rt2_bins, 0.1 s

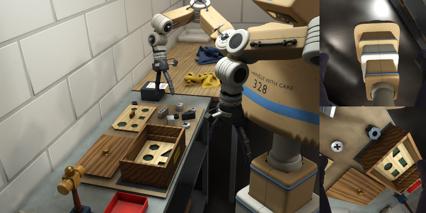R 202 -502 219, 15 36 -92, 7 93 37, 126, tips 0 -74 146, 0 74 147. L 345 35 270, 0 0 -100, 0 -100 0, 126, tips 0 75 146, 0 -74 147. Camera 925 590 815, -48 -75 -45, -83 56 -6

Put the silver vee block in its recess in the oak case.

0 117 114 134 114 133 131 0 128 128 128 128 128 128 128 128 128 128 128 128 0 128 128 128 128 128 128
